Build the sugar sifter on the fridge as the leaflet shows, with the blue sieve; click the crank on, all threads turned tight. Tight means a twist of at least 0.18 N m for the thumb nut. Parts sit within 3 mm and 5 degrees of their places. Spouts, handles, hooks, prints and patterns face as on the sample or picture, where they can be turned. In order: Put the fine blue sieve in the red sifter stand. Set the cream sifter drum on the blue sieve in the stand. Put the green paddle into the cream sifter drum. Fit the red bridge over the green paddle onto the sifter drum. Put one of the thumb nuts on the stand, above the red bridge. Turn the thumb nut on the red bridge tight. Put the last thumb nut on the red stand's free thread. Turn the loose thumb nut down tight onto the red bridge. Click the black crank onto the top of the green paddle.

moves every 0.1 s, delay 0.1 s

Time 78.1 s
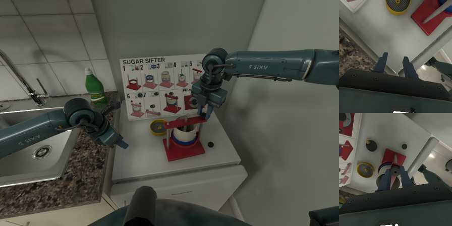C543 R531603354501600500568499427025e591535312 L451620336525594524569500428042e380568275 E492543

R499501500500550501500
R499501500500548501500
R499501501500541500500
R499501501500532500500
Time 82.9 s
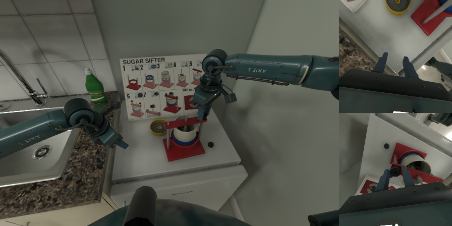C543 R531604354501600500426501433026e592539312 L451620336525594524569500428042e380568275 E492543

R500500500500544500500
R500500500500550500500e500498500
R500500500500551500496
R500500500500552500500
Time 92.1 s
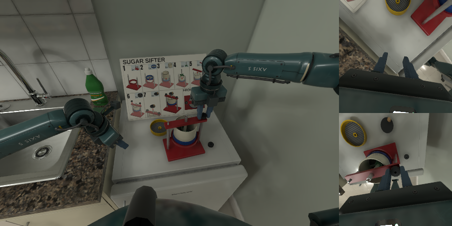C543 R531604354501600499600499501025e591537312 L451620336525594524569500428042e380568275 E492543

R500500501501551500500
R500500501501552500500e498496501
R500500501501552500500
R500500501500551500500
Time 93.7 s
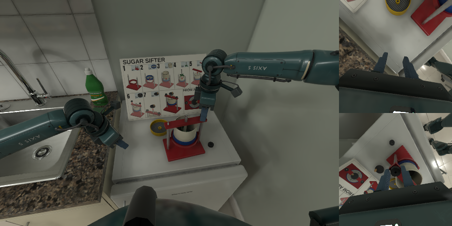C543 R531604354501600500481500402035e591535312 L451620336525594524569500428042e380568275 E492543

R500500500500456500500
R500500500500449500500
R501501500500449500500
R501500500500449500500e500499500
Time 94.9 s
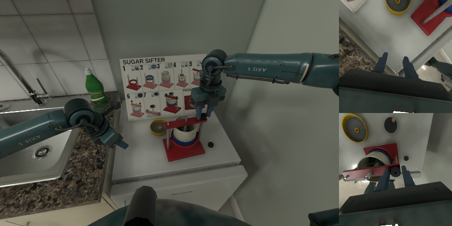C543 R531604354501600500587499549033e592537312 L451620336525594523569500428042e380568275 E492543

R500500500500449500500e500499500
R500500500500449500500
R500500500500449500500
R500500500499449500500
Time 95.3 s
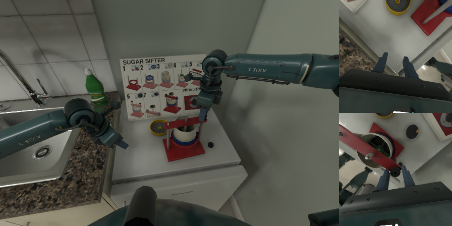C543 R531604354501600500528500596033e592538312 L451620336525594524569500428042e380568275 E492543

R500500500499448500500
R500500500500448500500e500500500
R500500500500449500500
R500499500500449500500
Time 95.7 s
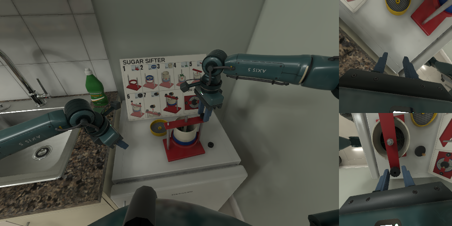C543 R531604354501600499452501588033e592538312 L451620336525594524569500428042e380568275 E492543

R500500500500449500500
R500500500500448500500e501498499
R500500500500448500500
R500499500500449500500
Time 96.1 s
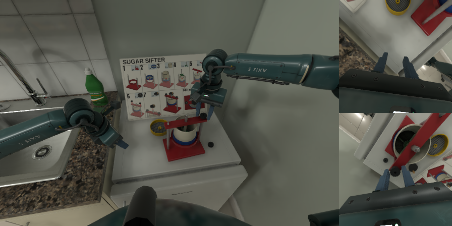C543 R531603354500600500407501537033e592538312 L451620336525594524569500428042e380567275 E492543

R500500500500449499500
R500501500500449499500
R500500500500450500500e500498500
R500500500500457500500
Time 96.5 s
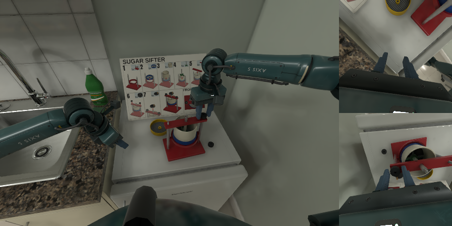C543 R531604354501600500411501453033e592539312 L451620336525594524569500428042e380568275 E492543

R500500500500467500500
R500500500500482500500
R500499500500494500500
hold
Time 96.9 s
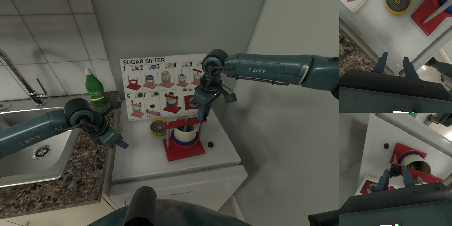C543 R531604354501600500430500428033e592539312 L451620336525594523569500428042e380568275 E492543

R500500500
R500500500500501500488
R500500500500506500500
R500500500500513500500
R500500500500529500500
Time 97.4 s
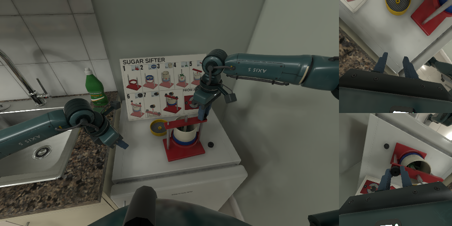C543 R531604354501600500428501431026e592539312 L451620336525594523569500428042e380568275 E492543

R500500500500544500500
R500500500500550500500
R500500500500551500500e501497499
R500500500500551500500
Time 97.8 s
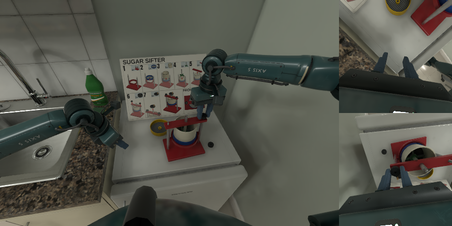C543 R531604354501600500400501491025e592538312 L451620336525594524569500428042e380568275 E492543

R500500500500552500500
R500500500501552500500
R499500500501551500500
R499500500500551500500
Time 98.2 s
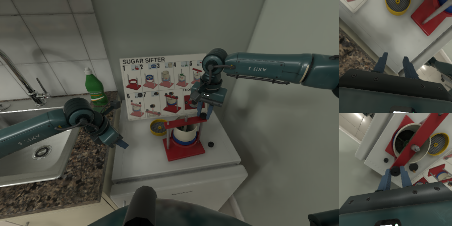C543 R531603354501600500417501556025e592538312 L451620336525594524569500428042e380568275 E492543

R499500500500552501500e500497500
R499501500501552500500
R499501500501551500500
R499501500501551501500
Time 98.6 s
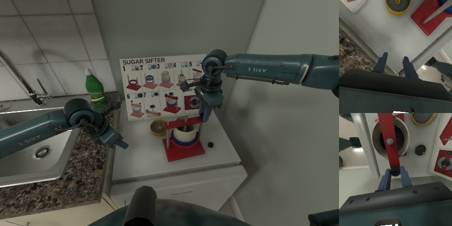C543 R531604354502600500491500600025e591538312 L451620336524594524569500428042e380568275 E492543

R499501501500551501500
R499501501500552500500e499496500
R499501501501552500500
R499501501501551500500
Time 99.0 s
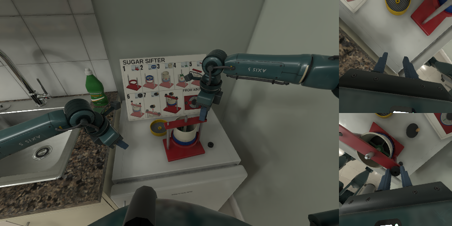C543 R531604354501600499563500577025e591537312 L451620336525594524569500428042e380568275 E492543

R499501501501551500500
R499501501501551500500
R499501501501552500500
R500501501501552500500
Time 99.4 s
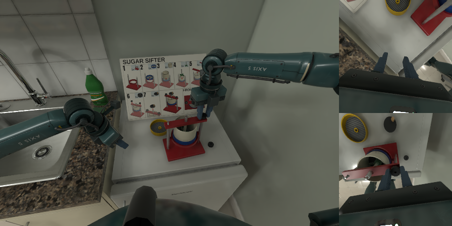C543 R531604354501600499599499511025e591537312 L451620336525594524569500428042e380568275 E492543

R500501501501551500500e501496499
R500501501500551500500
R500501501500552500500
R500501501501551500500
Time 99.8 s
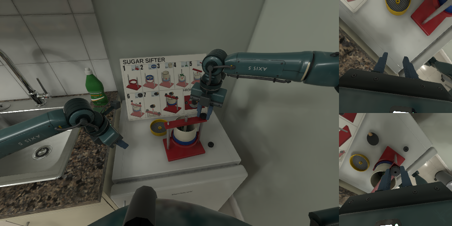C543 R531604354501600499578499438025e591536312 L451620336525594524569500428042e380568275 E492543

R500501501501552500500
R500501501500552500500
R500501501500550500500e501496499
R500501501501542500500
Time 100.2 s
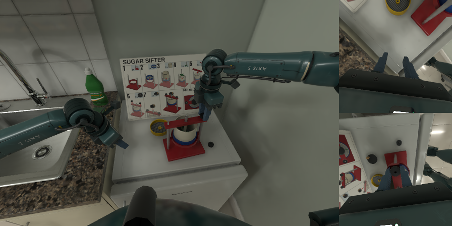C543 R531604354501600499521499402025e591536312 L451620336525594524569500428042e380568275 E492543

R500501501501533500500
R500501501500519500500
hold
hold
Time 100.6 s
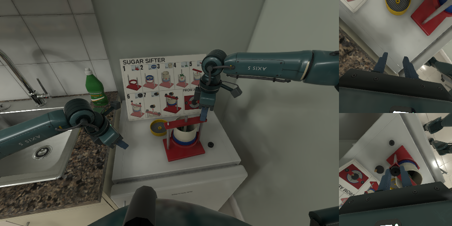C543 R531604354501600499471500404025e591535312 L451620336525594524569500428042e380568275 E492543

R500501500500494500510
R500501500500486500508
R500500500500470500500
R500499500500456500500
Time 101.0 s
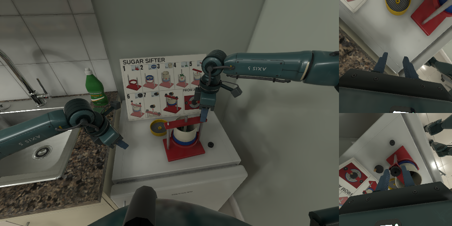C543 R531604354501600500486500401033e591536312 L451620336525594523569500428042e380568275 E492543

R500500500500450500500
R500500500500449500500e500500500
R500500500500449500500
R500500500500449500500
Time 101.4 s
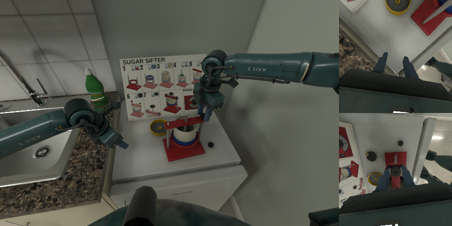C543 R530604354501600500558499418033e591536312 L451620336525594524569500428042e380568275 E492543

R501500500500448500500
R500500500500448500500
R500500500500449500500e498498501
R500500500500449500500
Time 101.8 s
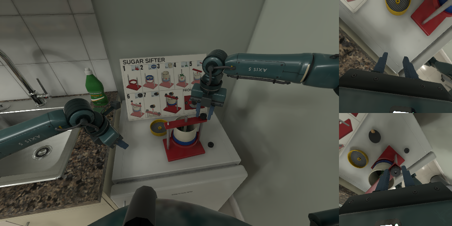C543 R531604354501600500599499483033e591537312 L451620336525594524569500428042e380568275 E492543

R500499500500448500500
R500500500500448499500
R500500500500449499500
R500500500500449500500
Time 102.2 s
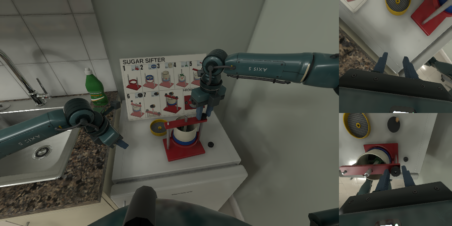C543 R531604354501600500582499557033e591537312 L451620336525594524569500428042e380568275 E492543

R500500500499448500500e500499500
R500500500499448500500
R500500500500449500500
R500500500500449500500
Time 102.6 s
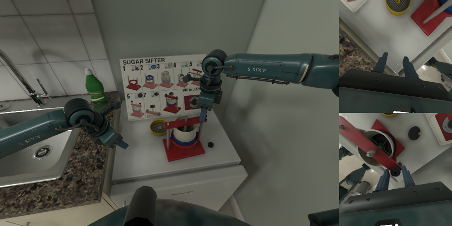C543 R531604354501600500518500598033e592538312 L451620336525594524569500428042e380568275 E492543

R500500500500449500500
R500500500500448500500
R500500500500449500500e500499500
R500500500500449500500
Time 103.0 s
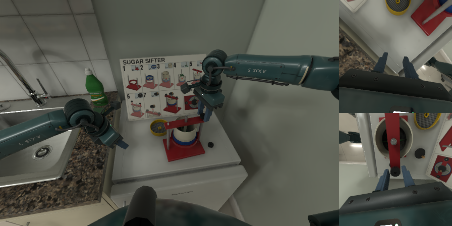C543 R531604354501600500452500588033e592539312 L451620336525594523569500428042e380568275 E492543

R500499500500448500500
R500500500500448499500
R500500500500449499500
R500500500499449500500e498498501
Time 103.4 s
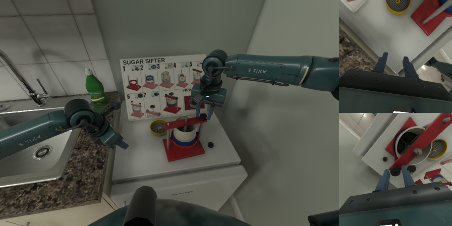C543 R531604354501600500402501519033e592540312 L451620336525594523569500428042e380568275 E492543

R500500500499449500500
R500500500500450500500
R500500500500457500500
R500500500500467500500
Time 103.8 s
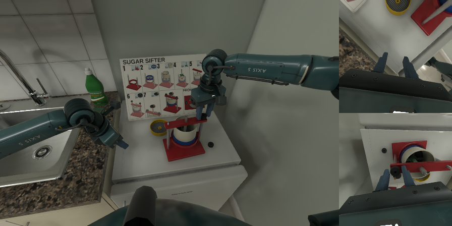C543 R531604354501600500415500447033e592539312 L451620336525594524569500428042e380568275 E492543

R500500500500482500500
R500500500500494500500
hold
hold
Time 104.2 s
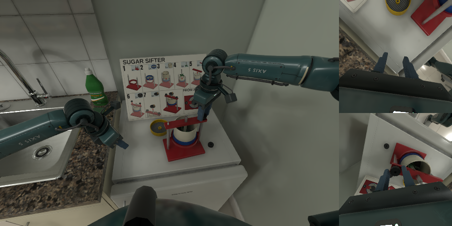C543 R531604354501600500430500428033e592539312 L451620336525594524569500428042e380568275 E492543

R500500500500506500488
R500500500500514500500
R500500500500530500500
R500500500500545500500e498496501
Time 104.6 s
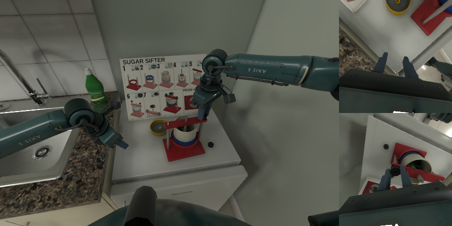C543 R531604354501600500420500440026e592539312 L451620336525594524569500428042e380568275 E492543

R500500500500551500500
R500500500500552500500
R500500500500553500500
R500500500500553500500
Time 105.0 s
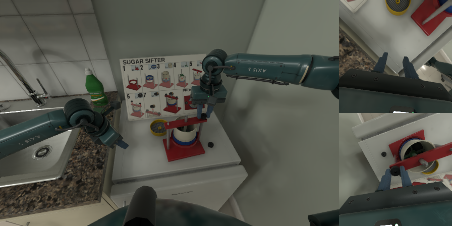C543 R531604354501600499400501503025e592539312 L451620336525594524569500428042e380568275 E492543

R500500500501553500500
R499500500501553500500e498497501
R499500500500552500500
R499500500500552500500
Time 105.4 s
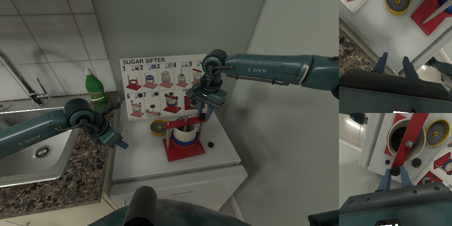C543 R531604354501600500440501580025e591538312 L451620336525594524569500428042e380568275 E492543

R499500500500553500500
R499500500501553501500
R499501500501552501500e500498500
R499501501500552500500
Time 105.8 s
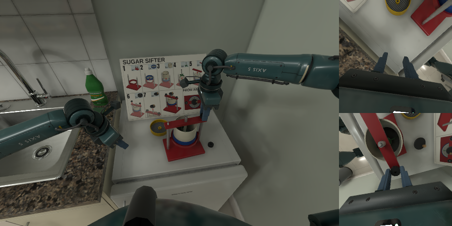C543 R531604354501600500506500600025e592538312 L451620336525594524569500428042e380568275 E492543

R499501501500553500500
R499501501501553500500
R499501501501553500500e501497499
R499501501501553500500
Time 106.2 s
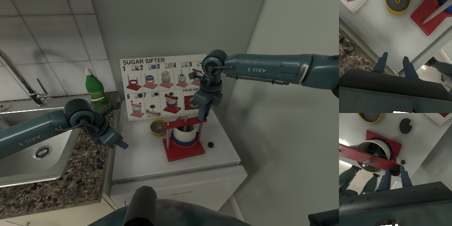C543 R531604354501600499582500558025e591537312 L451620336525594524569500428042e380568275 E492543

R499501501501553500500
R499501501501552500500
R500501501501552500500
R500501501500553500500e498497501
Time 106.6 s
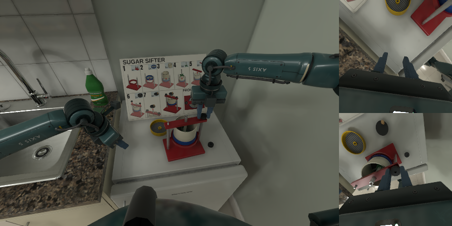C543 R531604354501600500598499482025e591537312 L451620336525594524569500428042e380568275 E492543

R500501501500553500500
R500501501501553500500
R500501501501553500500
R500501501501551500500
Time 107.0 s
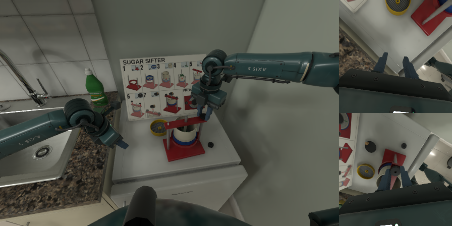C543 R531604354501600500556499417025e591536312 L451620336525594524569500428042e380568275 E492543

R500501501500540500500
R500501501500528500490e501497499
R500501501501520500500
R500501501501515500500
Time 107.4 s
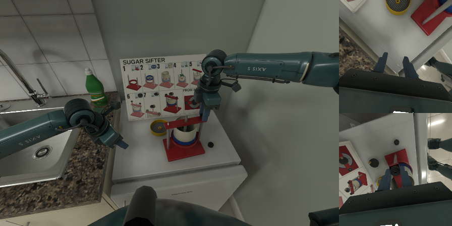C543 R531604354501600499504499400025e591536312 L451620336525594524569500428042e380568275 E492543

R500501501500510500500
R500501501500507500500
R500501501501505500500
R500501501500503500500
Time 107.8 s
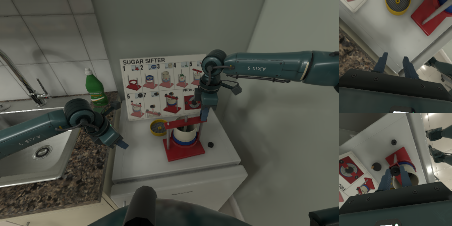C543 R531604354501600499489500401025e591536312 L451620336525594524569500428042e380568275 E492543

hold
hold
R500501500500500500510
R500501500500500500509
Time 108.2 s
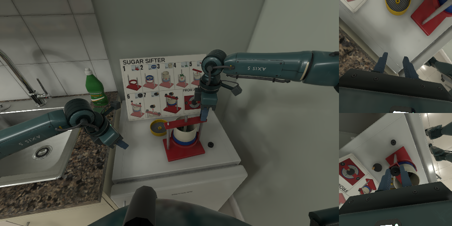C543 R531604354501600499487500401025e591536312 L451620336525594524569500428042e380568275 E492543

hold
R500500500
R500499500500498500500
R500500500500489500500
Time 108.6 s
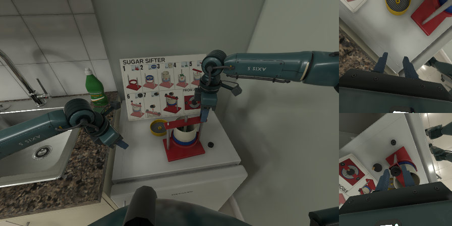C543 R531604354501600499487500401034e591536312 L451620336525594524569500428042e380568275 E492543

R500500500500477500500
R500500500500463500500
R500500500500454500500
R500500500500450500500e501498499
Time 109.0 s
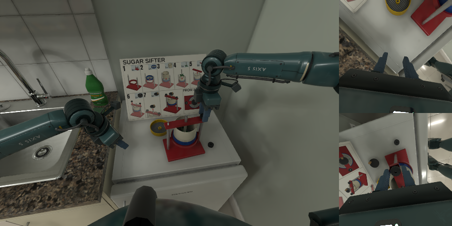C543 R530604354501600500520499402034e591536312 L451620336525594524569500428042e380568275 E492543

R500500500500448500500
R500499500500448500500
R500500500500448500500
R500500500500448500500
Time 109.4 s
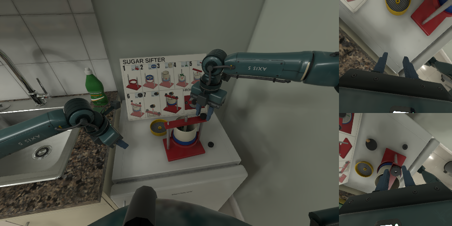C543 R531604354501600500588499452034e591536312 L451620336525594524569500428042e380568275 E492543

R500500500500448500500
R500500500500449500500e500499500
R500500500500449500500
R500500500500448500500
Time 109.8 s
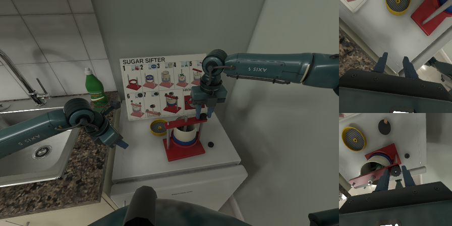C543 R531604354501600500598499519034e592537312 L451620336525594524569500428042e380568275 E492543

R501500500500448499500
R500500500500449500500
R500500500499449500500
R500500500499448500500e498498501
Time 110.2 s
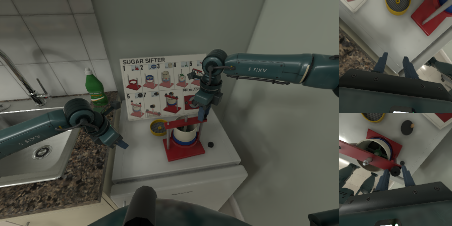C543 R531604354501600500548500588034e592538312 L451620336525594524569500428042e380568275 E492543

R500500500500448500500
R500500500500449500500
R500500500500448500500
R500500500500448500500
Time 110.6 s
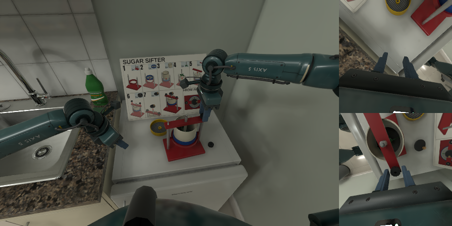C543 R531604354501600500481501598034e592538312 L451620336525594524569500428042e380568275 E492543

R500500500500450500500
R500499500500457500500e500499500
R500499500500467500500
R500500500500481500500
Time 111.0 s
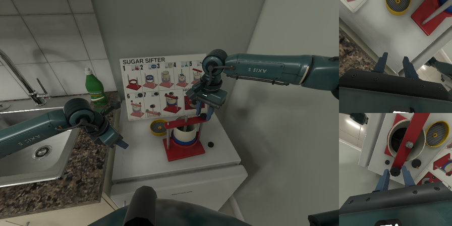C543 R531604354501600500420501561034e592539312 L451620336525594524569500428042e380568275 E492543

hold
hold
hold
R500500500500506500488
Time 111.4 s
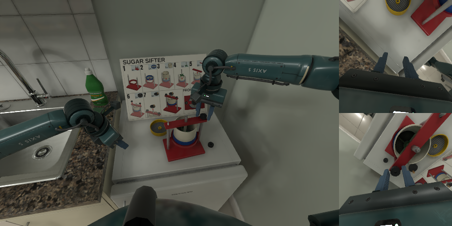C543 R531604354501600500411501546034e592539312 L451620336525594524569500428042e380568275 E492543

R500500500500514500500
R500500500500529500500
R500500501500544500500
R500500501500550500500e498496501
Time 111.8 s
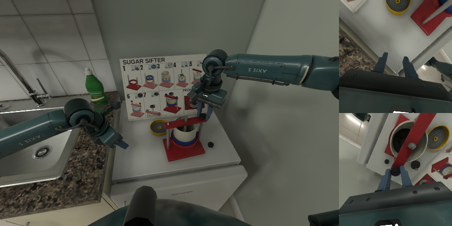C543 R531604354501600500431501572026e592539312 L451620336525594524569500428042e380568275 E492543

R500500501500552500496
R500500500501552500500
R499500500501551500500
R499500501500552500500
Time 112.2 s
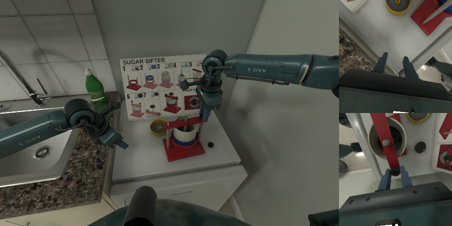C543 R531604354501600500502500600025e592538312 L451620336525594524569500428042e380568275 E492543

R499500501500552500500
R500500501500551500500e501497499
R500500501501551500500
R500500501501552500500
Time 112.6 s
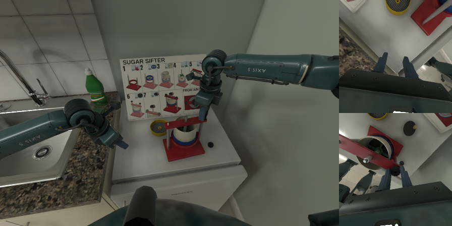C543 R531604354501600499571500570025e591537312 L451620336525594524569500428042e380568275 E492543

R499500501501552500500
R500500501501552500500
R500500501501552500500e501496499
R500500501501551500500
